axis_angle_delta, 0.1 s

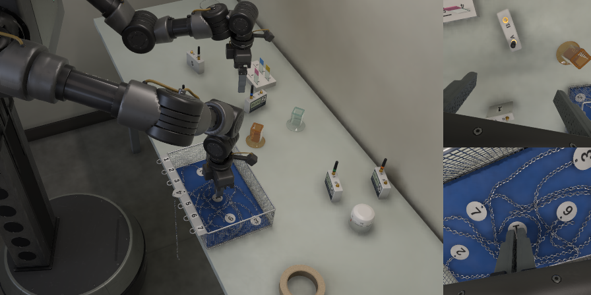R 540 -221 817, 0 0 -100, 21 -98 0, 3. L 628 124 945, 0 0 -100, 0 -100 0, 110. Base. Camera 435 -1095 1956, 8 67 -74, 100 -9 3

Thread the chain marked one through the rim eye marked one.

right position: 0.0 0.0 -0.9; gripper: 0.6
left position: 0.0 0.0 0.0
